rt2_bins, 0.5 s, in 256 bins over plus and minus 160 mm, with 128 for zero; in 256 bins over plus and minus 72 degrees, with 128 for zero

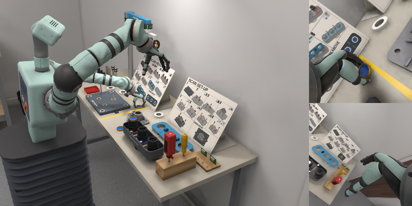R 391 -404 1325, 0 1 -100, 100 0 0, 81, tips 13 -10 103, 18 89 104, 3 90 105. L 644 229 813, 0 0 -100, -97 26 0, 38, tips 13 -11 105, 18 -62 105, 3 -61 105. Base. Camera -169 -1354 1746, 45 77 -46, 86 -50 1

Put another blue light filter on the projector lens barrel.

0 128 128 128 128 128 128 0 128 128 128 128 128 128 128 128 128 126 123 153 128 128 128 182 128 128 128 128 128 128 128 128 128 128 128 128
